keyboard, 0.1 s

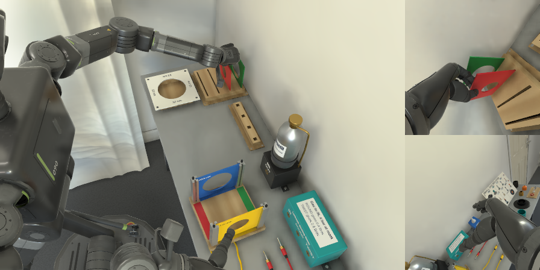R 91 659 209, 64 48 60, 69 -1 -73, 96, tips 15 -12 123, 21 106 124, 4 106 125, -13 107 122, -28 104 102. L 92 994 1103, -18 77 62, -95 3 -31, 2, tips 15 -37 125, 24 -54 125, 6 -54 126, -10 -40 66, -21 -39 59. Base. Camera 1130, 0 80 59, 100 0 0

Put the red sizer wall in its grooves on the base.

L> r5 x2 thumb 0 -4 0 index -1 -3 0 middle 0 4 0
